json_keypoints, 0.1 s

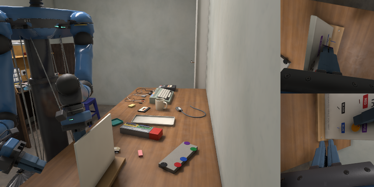R 580 -220 139, 41 71 -58, 38 44 81, 9. L 638 -91 176, 28 -2 -96, -80 -56 -23, 1. Camera 1209 -304 521, -74 62 -27, 65 76 -5
{"right": {"points": [530.6, -304.8, 208.2, 574.2, -226.2, 127.4, 585.2, -213.6, 150.8]}, "left": {"points": [603.5, -89.1, 290.7, 629.2, -97.3, 173.3, 645.9, -85.6, 178.0]}}

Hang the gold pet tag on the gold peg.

{"right": {"points": [530.7, -305.0, 208.0, 574.2, -226.5, 127.0, 585.4, -213.6, 150.8]}, "left": {"points": [600.1, -90.9, 291.3, 626.2, -98.8, 174.0, 642.1, -87.6, 178.5]}}
